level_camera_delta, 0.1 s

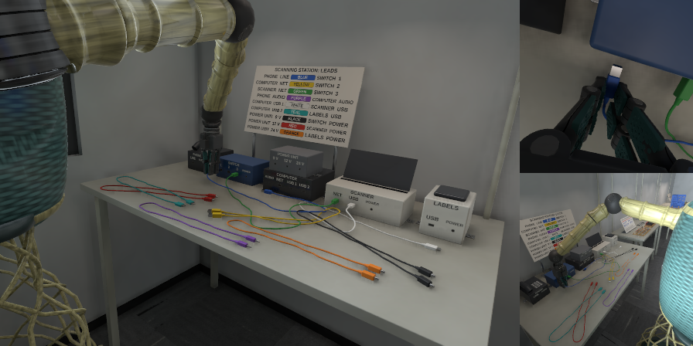R -183 360 1302, -1 100 0, 79 1 -61, 13. Base. Camera 1188, 1 27 96, 100 -4 0

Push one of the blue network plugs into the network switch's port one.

R501500502500500500487 B500500500
